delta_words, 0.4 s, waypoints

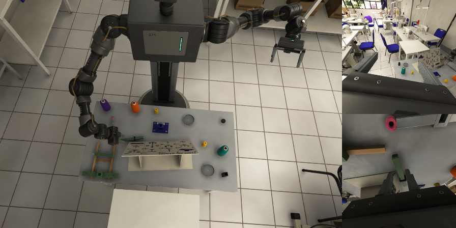R -257 1340 394, 45 89 6, -13 0 99, 34. L 605 810 642, -33 24 -91, -91 19 38, 110. Base. Camera 1388, 4 92 40, 100 -5 0

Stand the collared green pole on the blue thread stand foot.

R right 8 down 34 away 1 ccw 1 L right 0 B500500500
